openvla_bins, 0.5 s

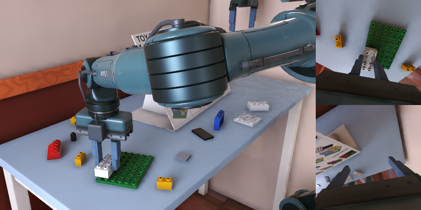R 320 -299 1189, 0 93 36, 77 -23 60, 110. L -113 128 698, 0 92 38, 96 11 -26, 30. Base. Camera 414, 0 -93 -37

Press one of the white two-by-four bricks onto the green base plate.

128 128 128 128 128 128 255 128 136 131 128 128 128 1 128 128 128
